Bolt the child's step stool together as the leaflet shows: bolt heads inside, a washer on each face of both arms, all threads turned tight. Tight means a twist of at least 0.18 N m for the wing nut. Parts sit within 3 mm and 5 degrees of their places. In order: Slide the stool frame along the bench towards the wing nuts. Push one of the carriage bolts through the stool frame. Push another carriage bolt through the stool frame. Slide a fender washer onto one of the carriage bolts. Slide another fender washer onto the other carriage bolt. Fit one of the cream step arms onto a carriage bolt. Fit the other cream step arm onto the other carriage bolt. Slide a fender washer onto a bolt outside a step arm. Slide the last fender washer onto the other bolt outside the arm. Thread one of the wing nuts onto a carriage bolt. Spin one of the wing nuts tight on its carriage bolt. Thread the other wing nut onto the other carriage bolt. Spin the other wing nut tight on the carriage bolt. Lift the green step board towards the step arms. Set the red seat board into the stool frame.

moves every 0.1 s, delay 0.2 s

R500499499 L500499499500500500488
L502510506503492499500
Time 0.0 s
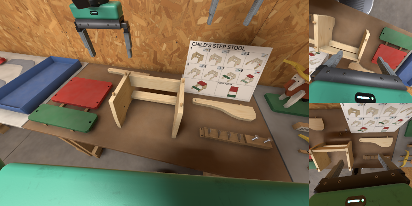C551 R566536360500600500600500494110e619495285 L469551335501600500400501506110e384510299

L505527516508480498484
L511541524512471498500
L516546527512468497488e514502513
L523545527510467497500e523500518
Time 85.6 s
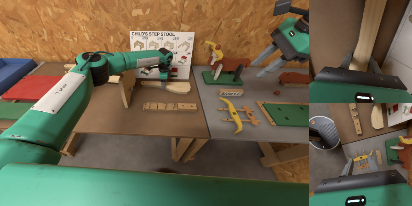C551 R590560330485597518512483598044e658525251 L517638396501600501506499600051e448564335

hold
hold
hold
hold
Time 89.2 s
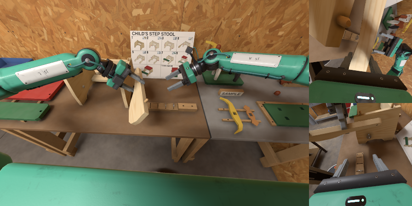C551 R512604359415552494496505600077e632552305 L484593338582557499556419514051e361566293

R449528520500502507500 L491506487495505474500
R451527519501502505500 L494509493492502472500
R469517511 L498516501489498471500
R488505504 L499521506488496472500e507544488
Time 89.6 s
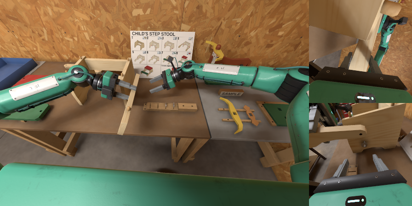C551 R494614366411544495497506600077e616567316 L481595333596527491528405516051e356580281

L501515505492497482500
L502505501497499493500
hold
hold
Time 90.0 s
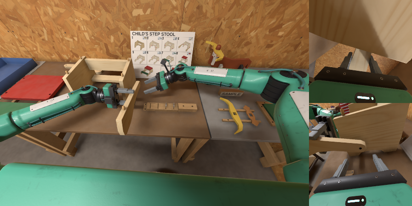C551 R491616368410544495497505600077e613568317 L480602336600500493501404528051e358592277

hold
hold
R501499499
R503499499 L503498498
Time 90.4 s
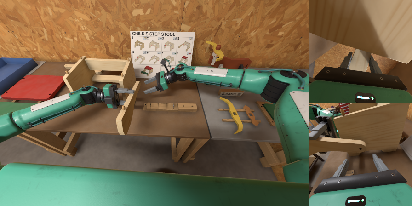C551 R491616368410544495497505600077e613568317 L481602336600500493502404528051e358592277

L504498498
hold
R501499499
hold
